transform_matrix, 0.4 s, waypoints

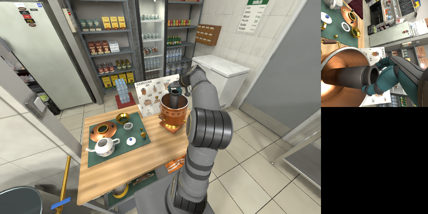R 504 -203 1173, 27 -31 -91, 79 61 3, 49, tips 13 7 104, 18 69 105, 4 69 105. Base. Camera 16 123 1559, 68 -31 -66, -42 -91 0
matrix: -0.551 0.790 0.269 0.504 0.729 0.613 -0.306 -0.203 -0.406 0.028 -0.913 1.173; gripper: 0.049; thumb: 0.013 0.007 0.104; index: 0.018 0.069 0.105; middle: 0.004 0.069 0.105
base: 0.000 0.000 0.000

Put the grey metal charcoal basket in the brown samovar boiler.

matrix: -0.551 0.790 0.269 0.503 0.729 0.613 -0.306 -0.203 -0.406 0.028 -0.913 1.170; gripper: 0.060; thumb: 0.012 0.003 0.104; index: 0.018 0.075 0.105; middle: 0.004 0.076 0.105
